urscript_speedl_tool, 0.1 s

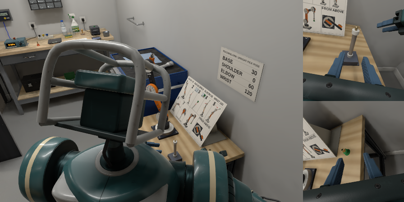R 264 796 732, 45 59 67, 55 41 -73, 46. L -3 796 814, 93 32 18, 18 2 -98, 40. Base. Camera 904, -3 52 85, 100 5 0

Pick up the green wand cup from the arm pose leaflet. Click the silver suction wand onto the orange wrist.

speedl(in_tool([-0.061, -0.035, 0.118, 0.02, 0.34, -1.16]), a=5) # right
rq_move(149) # right
speedl(in_tool([-0.039, 0.000, 0.093, 0.04, -0.01, -0.15]), a=5) # left
rq_move(163) # left
set_base([0.000, 0.000, 0.00])
